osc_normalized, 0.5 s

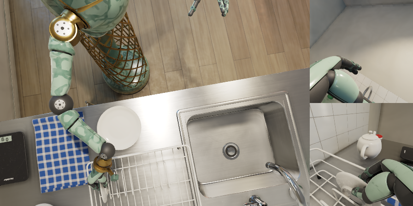R 446 -572 125, 57 -33 -76, -57 -82 -8, 0, tips 14 34 103, 18 47 105, 4 46 105. L 411 104 384, 40 -91 6, -83 -39 -39, 81, tips 13 10 103, 18 -89 104, 3 -89 105. Camera 483 -280 1006, -7 10 -99, 82 57 0

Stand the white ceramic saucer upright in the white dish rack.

[-0.002, 0.000, -0.033, 0.000, 0.000, 0.000, 1.00, -0.001, -0.016, 0.007, 0.004, 0.013, 0.006, 0.000, 0.000, 0.000, 0.000, 0.000, 0.000, 0.000, 0.000, 0.000, -1.00, 0.000, 0.000, 0.000, 0.000, 0.000, 0.000, 0.000, 0.000, 0.000]
